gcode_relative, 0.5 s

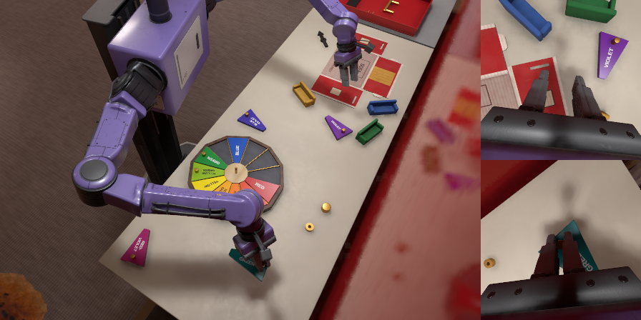R 528 -523 130, 34 -27 -90, -62 -78 0, 12. L 659 253 119, 36 -25 -90, -57 -82 0, 38. Base. Camera 546 -784 1029, -16 52 -84, 95 30 0

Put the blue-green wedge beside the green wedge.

T1 G91 G1 X-14.1 Y67.3 Z-0.3 A0.0 B0.3 C29.9 S0.4
T2 G91 G1 X16.4 Y-8.1 Z-3.6 A-0.5 B-0.5 C-7.3 S38.4
